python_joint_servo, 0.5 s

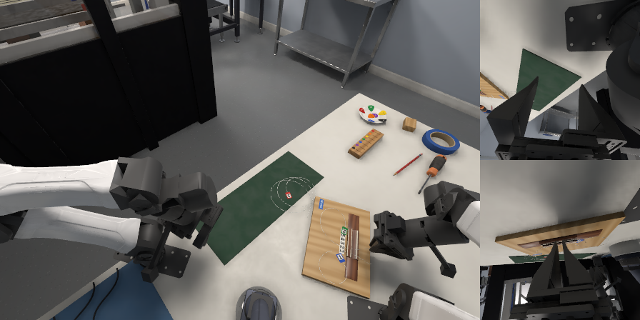R joints -8 -27 144 64 54 -93, 209 -257 43, 6 58 -81, -100 10 0, 10. L joints 69 -47 142 69 104 49, 110 194 79, 32 -16 -93, 30 95 -6, 75. Camera -85 20 642, 63 16 -76, 25 -97 0
right.servo_j([-0.143, -0.464, 2.515, 1.123, 0.948, -1.628])
right.gripper.move(0.010)
left.servo_j([1.196, -0.823, 2.474, 1.210, 1.809, 0.863])
left.gripper.move(0.075)

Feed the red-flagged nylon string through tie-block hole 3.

right.servo_j([-0.162, -0.467, 2.469, 1.194, 0.948, -1.647])
